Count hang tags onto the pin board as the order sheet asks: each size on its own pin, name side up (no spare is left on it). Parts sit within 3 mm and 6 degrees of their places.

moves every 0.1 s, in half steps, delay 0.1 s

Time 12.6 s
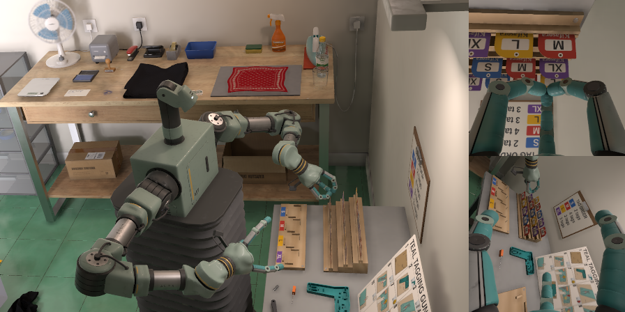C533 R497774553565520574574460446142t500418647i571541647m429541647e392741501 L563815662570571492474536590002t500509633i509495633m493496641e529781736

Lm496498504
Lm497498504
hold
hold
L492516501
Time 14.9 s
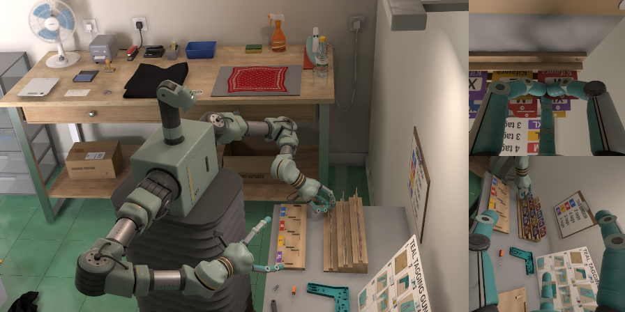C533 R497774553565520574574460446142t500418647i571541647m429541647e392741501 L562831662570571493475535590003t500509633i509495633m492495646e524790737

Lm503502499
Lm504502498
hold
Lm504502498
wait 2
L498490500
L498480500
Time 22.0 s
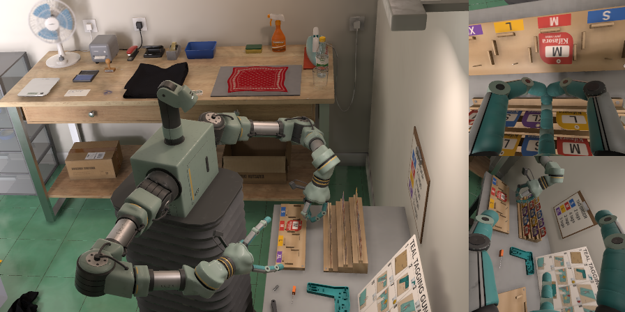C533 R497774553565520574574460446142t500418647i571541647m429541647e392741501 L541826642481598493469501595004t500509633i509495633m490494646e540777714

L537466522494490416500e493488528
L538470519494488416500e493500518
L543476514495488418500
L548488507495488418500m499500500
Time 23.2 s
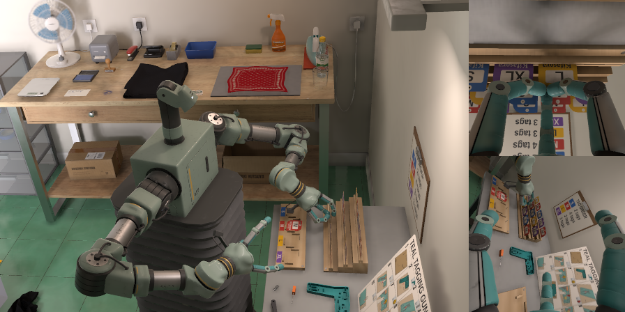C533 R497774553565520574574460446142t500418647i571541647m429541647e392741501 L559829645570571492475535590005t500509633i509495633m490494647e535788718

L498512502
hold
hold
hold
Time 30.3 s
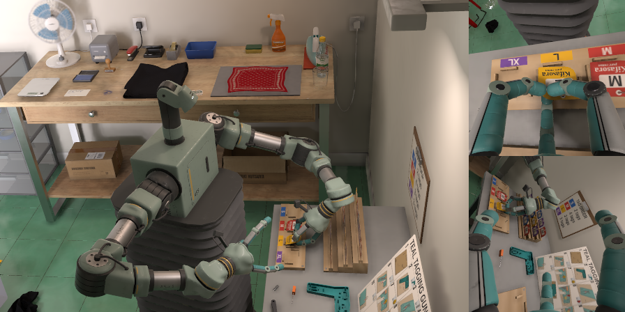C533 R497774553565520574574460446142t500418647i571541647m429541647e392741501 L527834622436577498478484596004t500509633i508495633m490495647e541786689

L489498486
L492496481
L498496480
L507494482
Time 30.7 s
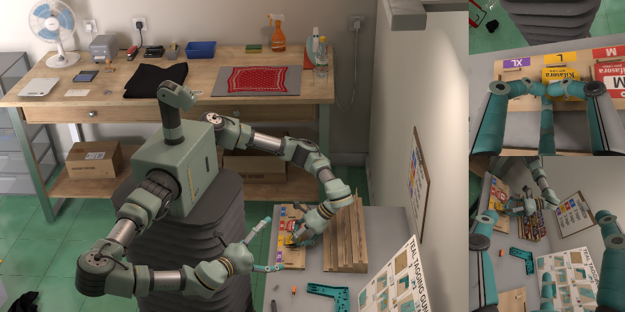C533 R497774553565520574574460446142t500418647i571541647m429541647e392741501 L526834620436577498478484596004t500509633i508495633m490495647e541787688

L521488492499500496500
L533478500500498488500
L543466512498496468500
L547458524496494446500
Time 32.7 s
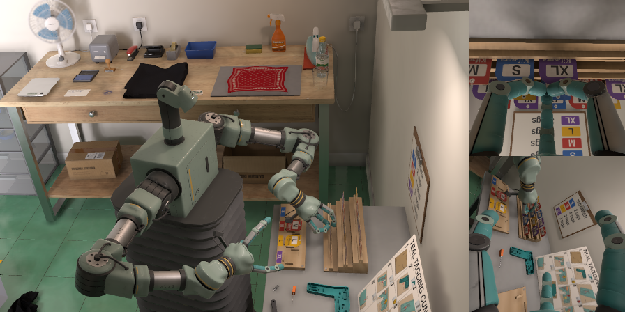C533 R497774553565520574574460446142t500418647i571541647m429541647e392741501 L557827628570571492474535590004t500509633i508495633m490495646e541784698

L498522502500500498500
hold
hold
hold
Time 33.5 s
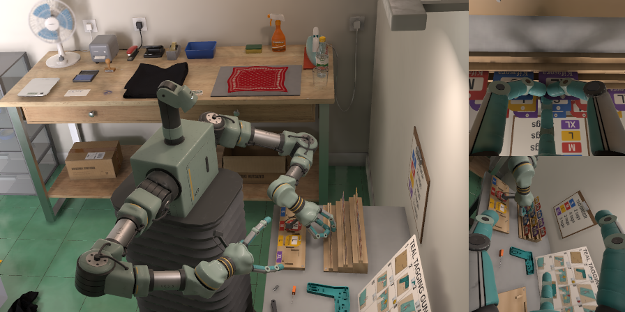C533 R497774553565520574574460446142t500418647i571541647m429541647e392741501 L557831628570571492475535590003t500509633i508495633m491495646e540787698

Lm503502498
Lm504502498
hold
Lm504501498
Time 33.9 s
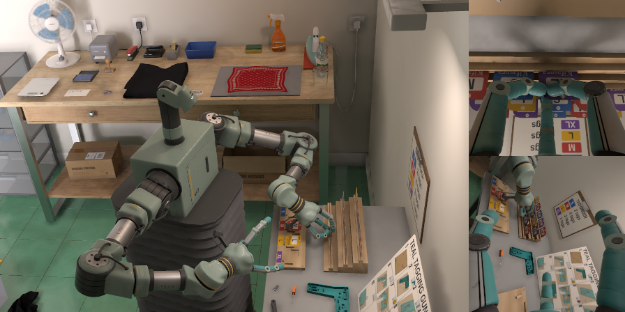C533 R497774553565520574574460446142t500418647i571541647m429541647e392741501 L557831628570571492475535590002t500509633i509495633m493497645e540787698

Lm505501498
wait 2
L498488502
L498480502
L498466502
L496460501500500502500
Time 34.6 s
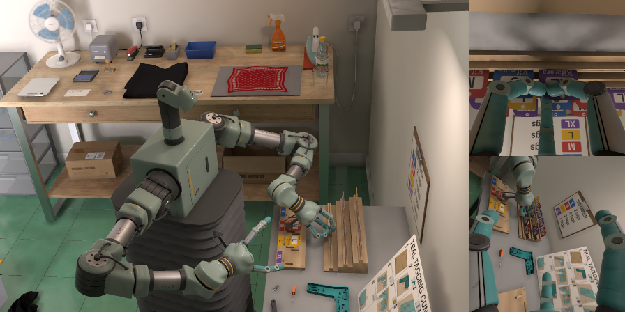C533 R497774553565520574574460446142t500418647i571541647m429541647e392741501 L557830628570571492475535590001t500509632i509496633m494496645e541786698

L486456492500502512500
L474456480501504528500
L457466465503506548500
L447474455504508564500
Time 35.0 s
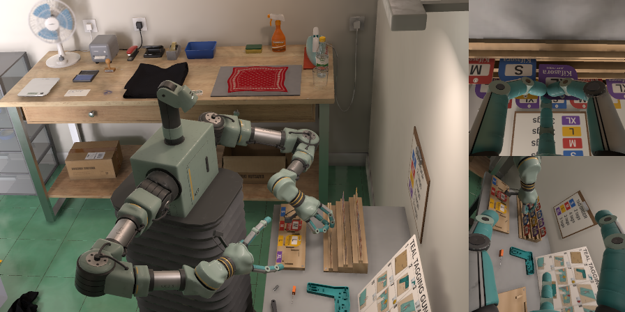C533 R497774553565520574574460446142t500418647i571541647m429541647e392741501 L555823626564576491473533590001t500509632i509496633m495496645e543779695

L440484452504510575500
L440490452503512581500
L442494454501512583500e500500469
L446498453501512583500e497512464
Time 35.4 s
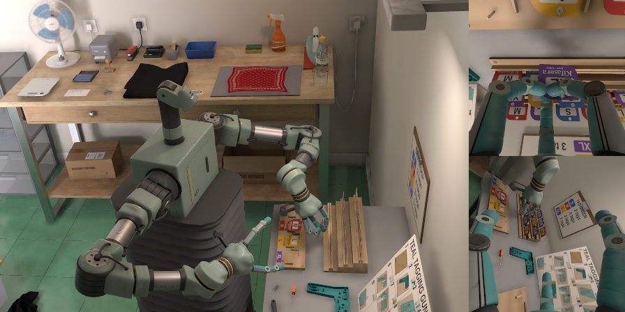C533 R497774552565520574574460446142t500418647i571541647m429541647e392741501 L546822619536593492468521592001t500509632i509496633m495496645e545775692

L448500453501510583500e496516456
L449504455503510583500e492522449
L446510453503510583500
L444514453501510583500
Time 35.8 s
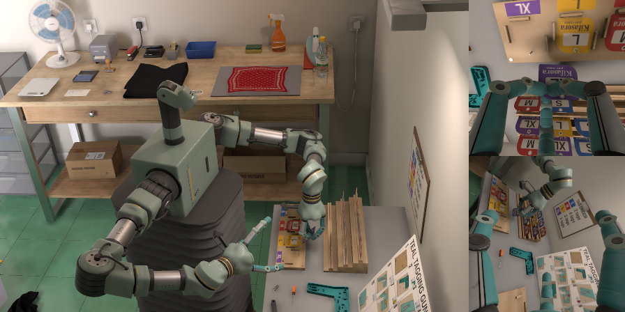C533 R497774553565520574574460446142t500418647i571541647m429541647e392741501 L537823612492599493467504594001t500509632i509496633m495496645e544776686

L444524454501510579500
L447534457502510573500
L459538467501508557500
L472540479502504540500
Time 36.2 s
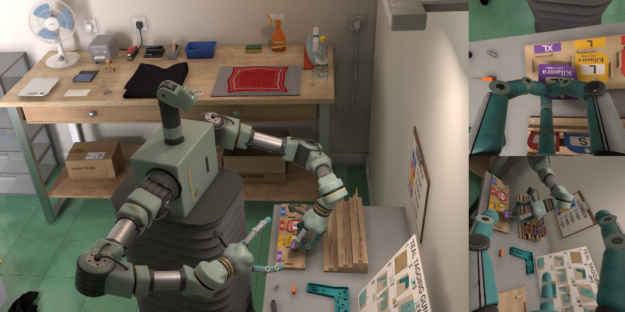C533 R497774553565520574574460446142t500418647i571541647m429541647e392741501 L528826605451587496474490596001t500509632i509496633m495496645e542781676

L484528489500502522500
hold
hold
hold
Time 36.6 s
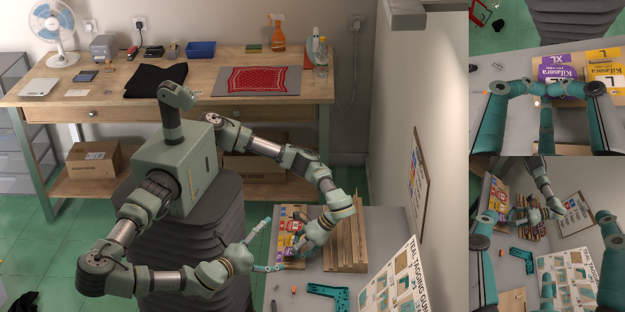C533 R497774553565520574574460446142t500418647i571541647m429541647e392741501 L524831602436577497478485596001t500509632i509496633m495496645e539786670

hold
L498502502500498500500
L498504502500496500500
L498508502
L499508504
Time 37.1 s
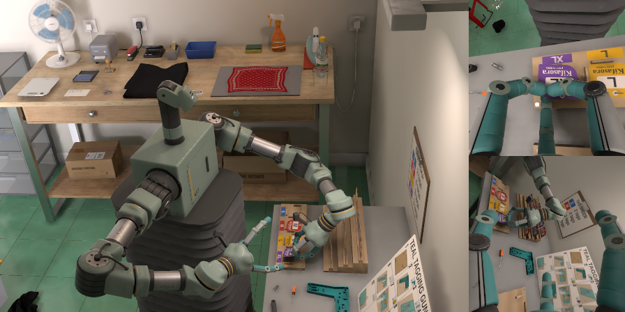C533 R497774553565520574574460446142t500418647i571541647m429541647e392741501 L524832601436576497478485596001t500509632i509496633m495496645e539786670

L499510504
L500510502
L500508502
hold
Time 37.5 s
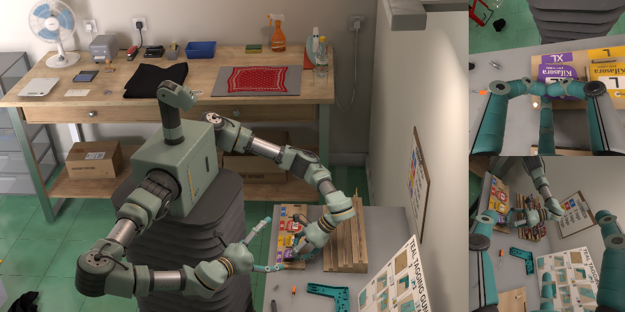C533 R497774553565520574574460446142t500418647i571541647m429541647e392741501 L524834602436576496477485596001t500509632i509496633m495496645e539787671

hold
hold
hold
Lm498499500
hold
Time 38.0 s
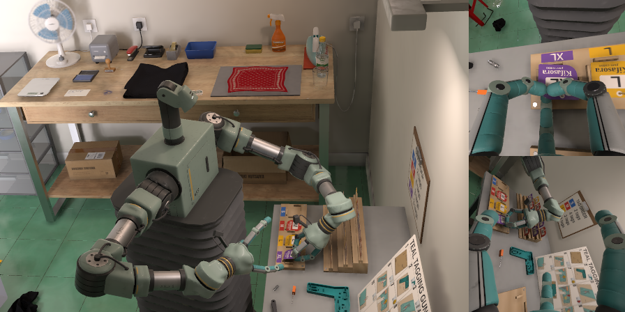C533 R497774553565520574574460446142t500418647i571541647m429541647e392741501 L524834601436576496477485596001t500509632i509496633m495496645e538788670

hold
Lm498499500
hold
hold
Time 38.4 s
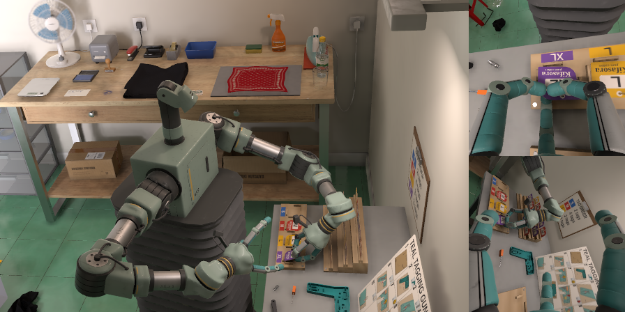C533 R497774553565520574574460446142t500418647i571541647m429541647e392741501 L524834601436576496477485596003t500509632i509495633m493495645e538788670

Lm499500501
Lm499500501
Lm499500501
hold
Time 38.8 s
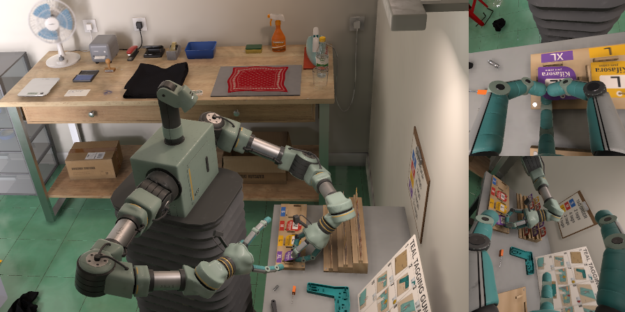C533 R497774553565520574574460446142t500418647i571541647m429541647e392741501 L524834601436576496477485596004t500509633i509495633m491494646e538788670

hold
L494498499
L491498494
L489498486
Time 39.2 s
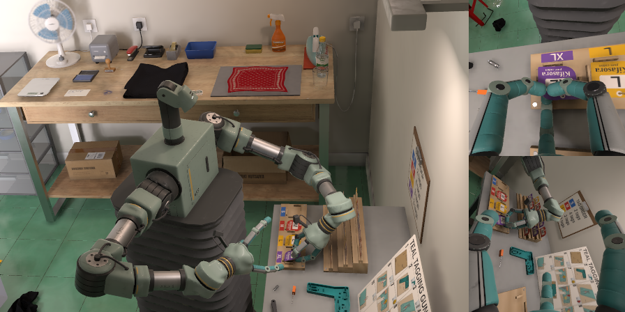C533 R497774553565520574574460446142t500418647i571541647m429541647e392741501 L524834601436576496477485596004t500509633i509495633m490494647e538788670

L492496481
L499496482
L507494484
L519486492499500496500
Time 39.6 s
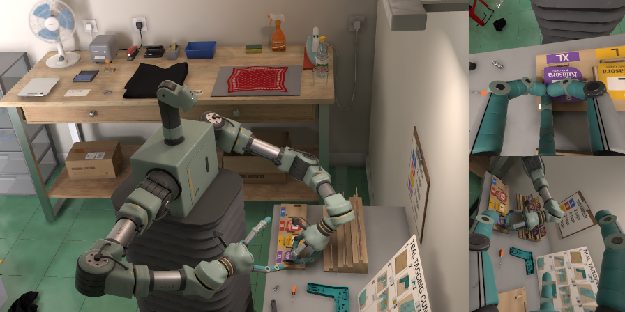C533 R497774553565520574574460446142t500418647i571541647m429541647e392741501 L523834599436576496477485596004t500509633i509495633m490494647e538788668

L533478502498498488500
L544466516498496468500e517474523
L548458530498494445500e523468549
L547454536496492427500
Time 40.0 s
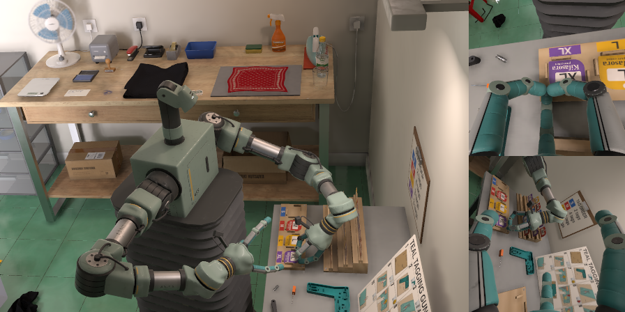C533 R497774552565520574574460446142t500418647i571541647m429541647e392741501 L527832598440580496475487596004t500509633i509495633m490494647e539785667

L542456541495490420500
L538458540495490418500
L534462540495490418500
L534464538496490415500e513464536
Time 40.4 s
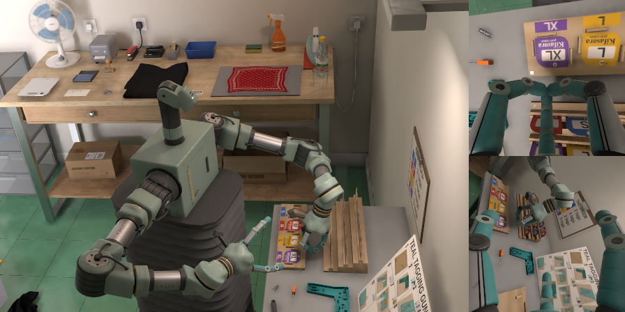C533 R497774553565520574574460446142t500418647i571541647m429541647e392741501 L535827603476597493468499595004t500509633i509495633m490494647e543779677

L535466536496490415500
L539470533496490415500
L544474528494490416500
L551486521495490418500
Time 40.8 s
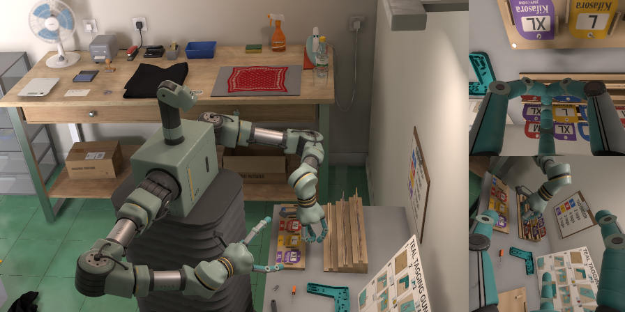C533 R497774553565520574574460446142t500418647i571541647m429541647e392741501 L542822609521597491467516593004t500509633i509495633m490494647e545773682

L555498510495490421500e496512478
L547518501496492434500
L535536500497494450500
L518546499498496468500
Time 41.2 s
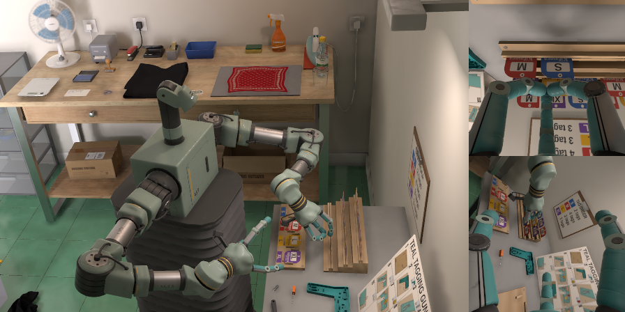C533 R497774553565520574574460446142t500418647i571541647m429541647e392741501 L552821611560580491472531591004t500509633i508495633m490494647e545773681

L506546501
L501542504
L499534504
L498522502
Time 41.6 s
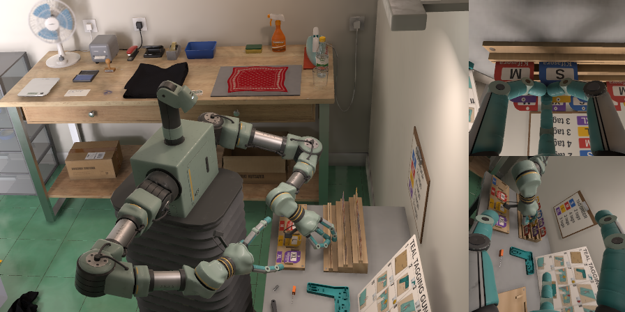C533 R497774553565520574574460446142t500418647i571541647m429541647e392741501 L555828611570571492475535590004t500509633i508495633m490494647e542781679

hold
hold
hold
hold
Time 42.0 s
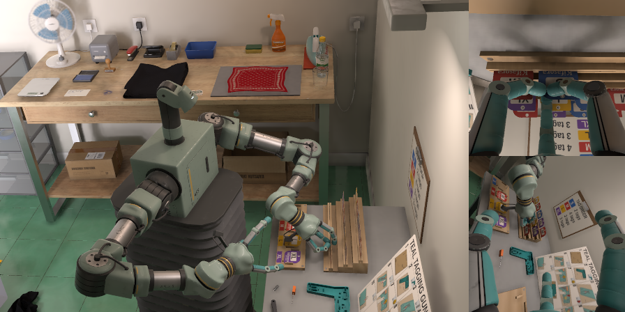C533 R497774553565520574574460446142t500418647i571541647m429541647e392741501 L555831611570571492475535590004t500509633i508495633m490494647e542782679

Lm503502499
hold
Lm503502499
Lm503502498
Lm503502498
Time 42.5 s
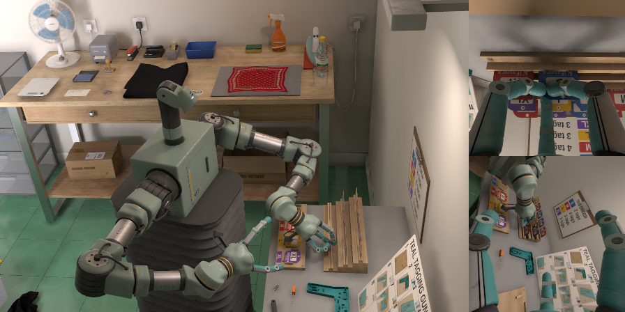C533 R497774553565520574574460446142t500418647i571541647m429541647e392741501 L555831611570571492475535590002t500509633i508495633m493496646e542782679

Lm503502498
Lm503502498
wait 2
L498488502
L498480502
L498466502m503503499
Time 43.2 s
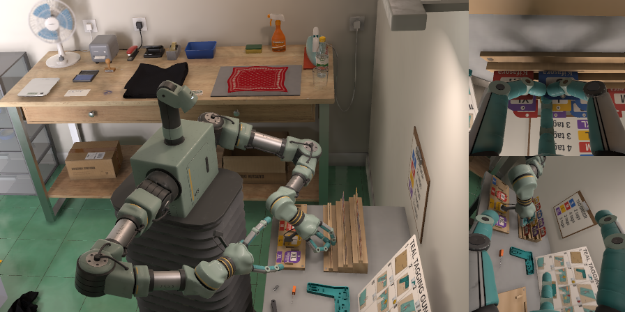C533 R497774553565520574574460446142t500418647i571541647m429541647e392741501 L555831611570571492475535590002t500509633i509495633m494496645e542782679

L497460507500500502500
L490456522500502510500
L483458542500504522500
L475466570502506542500
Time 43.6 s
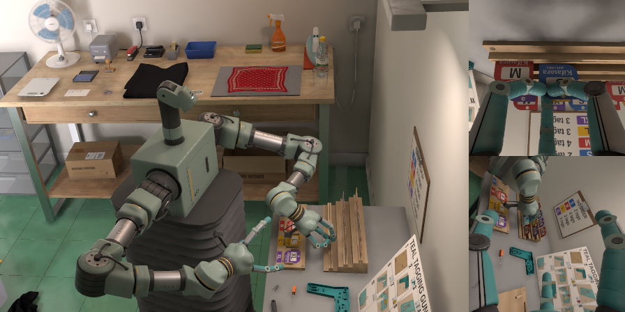C533 R497774553565520574574460446142t500418647i571541647m429541647e392741501 L554826611569572492475535590001t500509633i509496633m494497646e543778680

L466476590503508560500
L462484601504510575500
L460490603503510583500e490486632
L462494601504512587500e483494623
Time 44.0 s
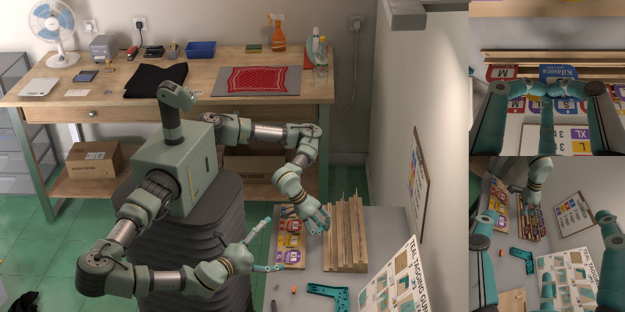C533 R497774553565520574574460446142t500418647i571541647m429541647e392741501 L549822625543590491469524592001t500509633i509496633m494497646e545772700

L464498598505512589500
L465502596503512589500
L465504596503510589500
L466510598503510589500
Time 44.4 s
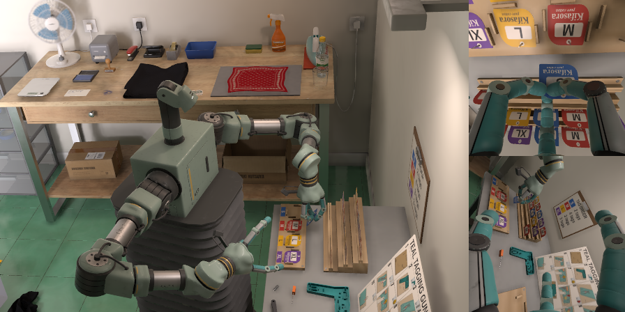C533 R497774553565520574574460446142t500418647i571541647m429541647e392741501 L543823638503600492467508594001t500509633i509496633m494497646e542771713

L464516598502510587500
L465524596501510581500
L466532588501508571500
L472538568502506553500
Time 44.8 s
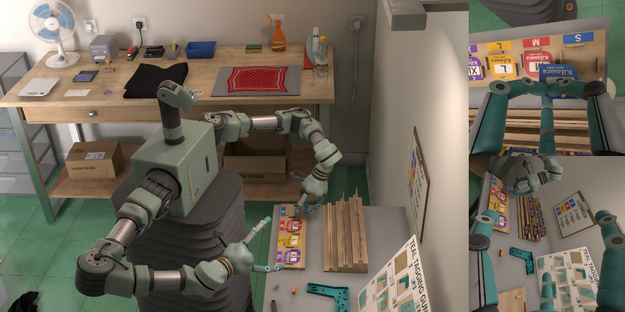C533 R497774553565520574574460446142t500418647i571541647m429541647e392741501 L536825653458591495472493596001t500509633i509496633m494497646e538772723

L480538546501504536500
L489528527
hold
hold
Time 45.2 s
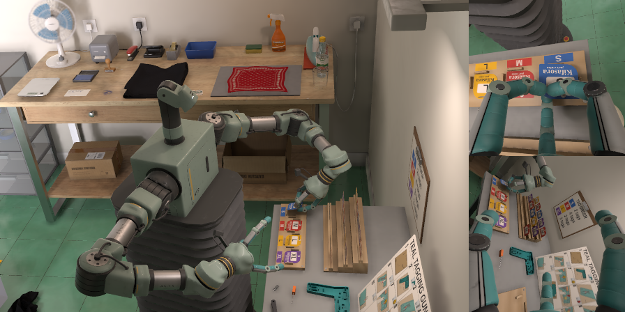C533 R497774553565520574574460446142t500418647i571541647m429541647e392741501 L532831662437578496477486596001t500509633i509496633m494497646e536776726

hold
hold
L498500500500502500500
L498500498500504500500
L498502498
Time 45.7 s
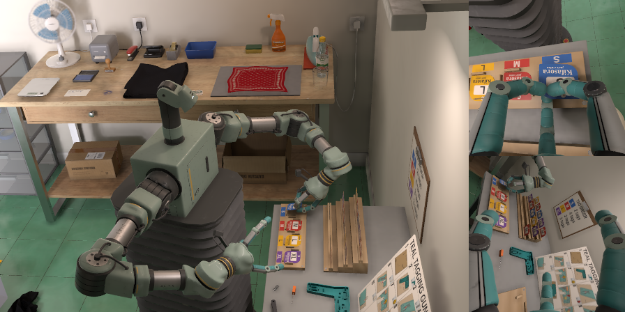C533 R497774553565520574574460446142t500418647i571541647m429541647e392741501 L532832662436577497478486597001t500509633i509496633m494497646e536776726

L500504498
L500506500
L498508502
L498510502
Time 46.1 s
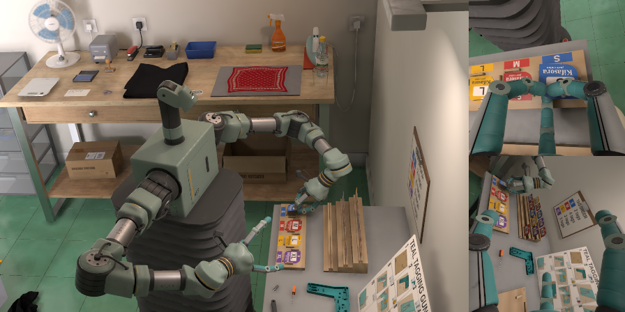C533 R497774553565520574574460446142t500418647i571541647m429541647e392741501 L532832662436577498480486597001t500509633i509496633m494497646e536777725

L498510502e499518492
Le499514494
hold
hold
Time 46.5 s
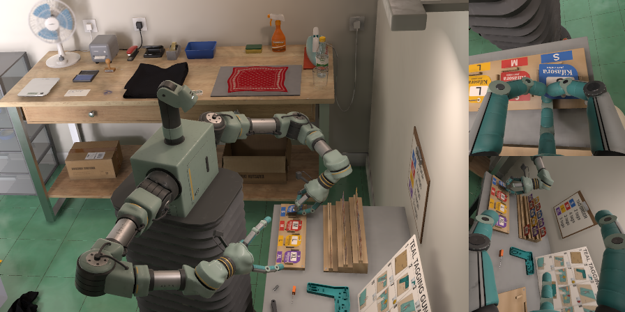C533 R497774553565520574574460446142t500418647i571541647m429541647e392741501 L532834662436577498479486597001t500509633i509496633m494497646e536778725

hold
Lm498499500
hold
hold
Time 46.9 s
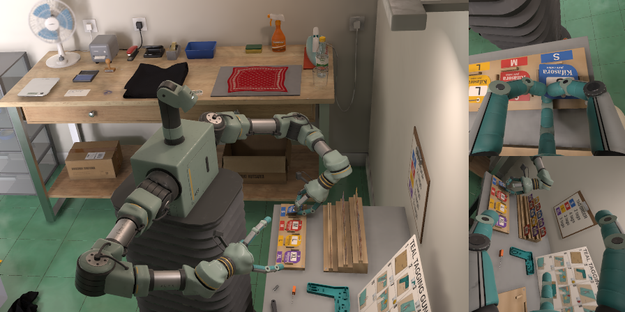C533 R497774553565520574574460446142t500418647i571541647m429541647e392741501 L532834662436577498479486597002t500509633i509496633m493497646e536779725

Lm498499500
hold
hold
Lm499499501
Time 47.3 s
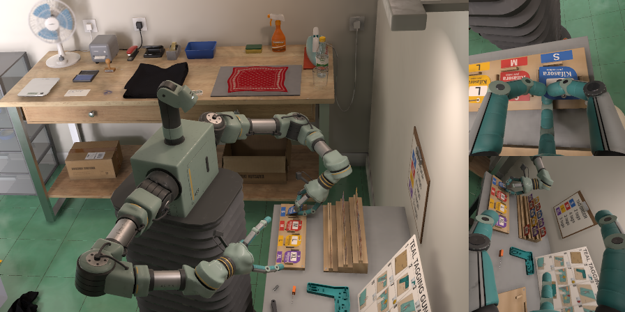C533 R497774553565520574574460446142t500418647i571541647m429541647e392741501 L532834662436577498479486597003t500509633i509495633m491496646e536779725

hold
hold
hold
L495498497
L492498491
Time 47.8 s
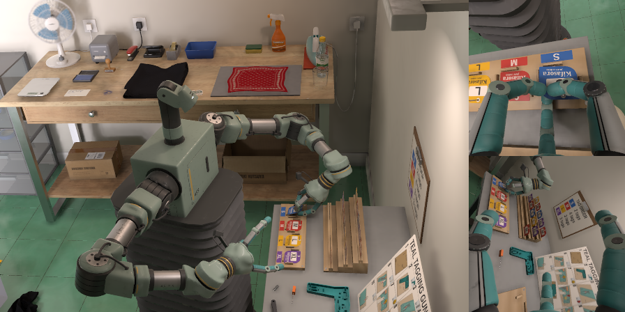C533 R497774553565520574574460446142t500418647i571541647m429541647e392741501 L532834662436577498479486597004t500509633i509495633m490495647e536779725

L489498486
L490498481
L498498480
L506496478
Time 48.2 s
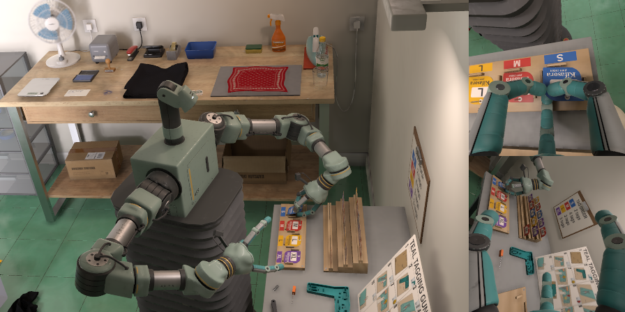C533 R497774553565520574574460446142t500418647i571541647m429541647e392741501 L531834660436577498479486597004t500509633i509495633m490495647e536779724

L516490477500500498500
L523484469501500494500
L525476448499498482500
L523470427498496468500m500498500
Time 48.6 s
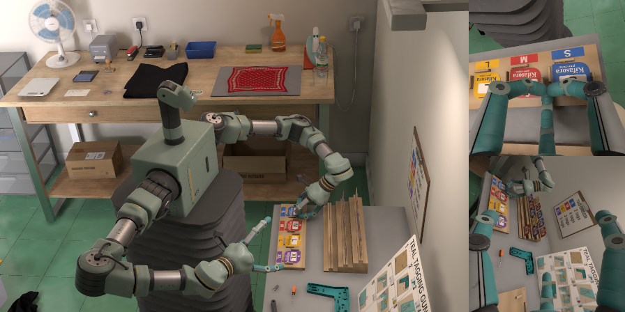C533 R497774553565520574574460446142t500418647i571541647m429541647e392741501 L533833656437577498479486597004t500509633i509495633m490496647e538779720

L520466401497492450500
L515464385496490436500
L512464378494490426500e523482427
L508466378493488420500e521482419
